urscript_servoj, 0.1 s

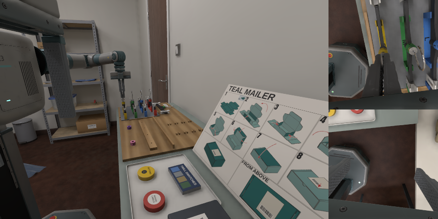R joints -17 129 20 120 122 -71 37, 456 -392 277, 0 0 -100, 0 -100 0, 128. L joints 88 91 -84 129 -87 93 -38, 379 489 137, 0 0 -100, 97 24 0, 3. Torso joints 707. Base. Camera 612 -589 352, 5 96 -29, 100 -6 -3
servoj([-0.2915, 2.2449, 0.3407, 2.0988, 2.1349, -1.2450, 0.6495]) # right
rq_move(0) # right
servoj([1.5418, 1.5962, -1.4635, 2.2577, -1.5237, 1.6308, -0.6671]) # left
rq_move(249) # left
set_torso([0.707])
set_base([0.000, 0.000, 0.0000])

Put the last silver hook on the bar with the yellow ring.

servoj([1.5323, 1.5977, -1.4701, 2.2572, -1.5341, 1.6180, -0.6691]) # left
rq_move(255) # left
set_base([0.000, 0.000, -0.0004])
